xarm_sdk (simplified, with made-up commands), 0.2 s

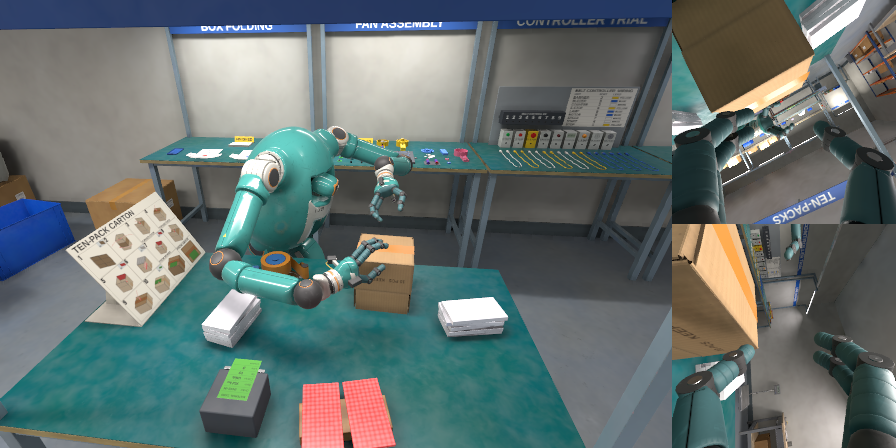R 517 -318 231, 45 89 10, 1 -11 99, 66, tips 0 -42 146, 12 41 146, -12 41 147. L 448 -86 255, 43 -81 -39, 83 19 52, 66, tips 0 42 145, 12 -40 147, -12 -41 147. Base. Camera 811 -1092 765, -43 77 -46, 87 49 -1
right.set_servo_cartesian([516.6, -317.9, 231.3, 84.4, -3.3, 153.4])
right.set_gripper_position(443)
right.move_thumb(0.0, -42.0, 145.9)
right.move_index(11.5, 40.7, 146.4)
right.move_middle(-11.5, 40.9, 146.6)
left.set_servo_cartesian([448.3, -85.7, 254.7, 127.0, 49.4, 57.7])
left.set_gripper_position(443)
left.move_thumb(0.0, 42.0, 145.4)
left.move_index(11.5, -40.4, 146.5)
left.move_middle(-11.5, -41.2, 146.8)
base.move(0.0, 0.0, 0.0)

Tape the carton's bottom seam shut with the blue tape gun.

right.set_servo_cartesian([516.5, -317.2, 231.5, 84.5, -3.2, 153.4])
right.move_thumb(0.0, -41.6, 145.9)
right.move_index(11.5, 40.4, 146.4)
right.move_middle(-11.5, 41.3, 146.7)
left.set_servo_cartesian([448.2, -85.0, 254.8, 126.9, 49.5, 57.7])
left.set_gripper_position(445)
left.move_thumb(0.0, 41.7, 145.4)
left.move_index(11.5, -40.8, 146.5)
left.move_middle(-11.5, -41.1, 146.9)
base.move(1.5, 12.2, -1.7)
